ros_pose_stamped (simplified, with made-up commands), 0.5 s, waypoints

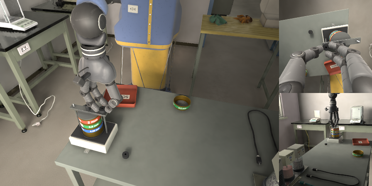R 891 49 172, 0 0 -100, -26 -97 0, 9, tips 0 -18 176, 15 19 178, -15 8 174. Base. Camera 1289 267 580, -75 -19 -63, -23 97 -1
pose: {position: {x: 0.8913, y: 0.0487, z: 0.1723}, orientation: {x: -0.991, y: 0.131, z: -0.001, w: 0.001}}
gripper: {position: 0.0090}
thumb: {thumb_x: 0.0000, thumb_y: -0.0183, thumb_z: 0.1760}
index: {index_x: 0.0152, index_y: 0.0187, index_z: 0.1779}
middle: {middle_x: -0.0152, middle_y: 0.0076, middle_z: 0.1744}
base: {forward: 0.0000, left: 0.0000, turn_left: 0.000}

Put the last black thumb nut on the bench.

pose: {position: {x: 0.8905, y: 0.0402, z: 0.1720}, orientation: {x: -0.943, y: -0.332, z: -0.001, w: 0.003}}
gripper: {position: 0.0000}
thumb: {thumb_x: 0.0000, thumb_y: -0.0060, thumb_z: 0.1707}
index: {index_x: 0.0152, index_y: 0.0059, index_z: 0.1736}
middle: {middle_x: -0.0152, middle_y: 0.0075, middle_z: 0.1744}
base: {forward: 0.0001, left: 0.0000, turn_left: 0.000}
